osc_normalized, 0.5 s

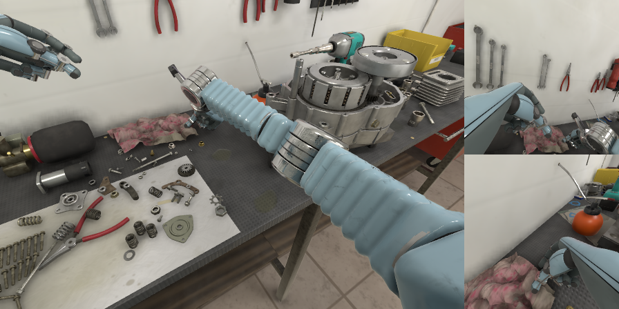R 775 -119 925, 25 61 -75, 56 -72 -40, 19, tips 17 59 127, 17 118 127, 7 69 82, -10 63 72, -21 61 63. L 596 103 1208, 10 -76 -64, -99 -6 -9, 16, tips 17 -60 127, 16 -116 127, 7 -69 82, -9 -63 72, -20 -61 63. Head -19 41. Camera 126 -27 1357, 71 -24 -66, -32 -95 0

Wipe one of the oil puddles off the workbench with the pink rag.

[-0.036, 0.147, 0.001, 0.000, 0.000, 0.000, 0.61, 0.000, 0.000, 0.000, -0.006, 0.010, -0.001, 0.000, 0.000, 0.000, 0.000, 0.000, 0.000, 0.000, 0.000, 0.000, 0.000, 0.000, 0.000, 0.000, 0.000, 0.000, 0.74, 0.000, 0.000, 0.000, 0.000, 0.000, 0.000, 0.000, 0.000, 0.000, 0.000, 0.000, 0.000, 0.000, 0.000, 0.000, 0.000, 0.000]
